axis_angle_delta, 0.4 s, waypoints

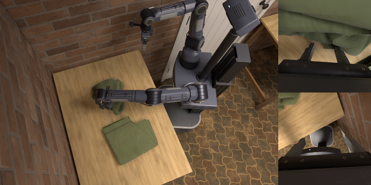R 435 -96 313, 0 0 -100, 0 -100 0, 110. L 673 273 18, 0 0 -100, -95 33 0, 56. Base. Camera 504 750 1448, -4 -39 -92, -100 -4 6

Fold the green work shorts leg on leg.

right position: 0.0 0.0 0.0; rotation: 0.41 -0.91 -0.02 0.1
left position: 0.0 0.0 -0.6
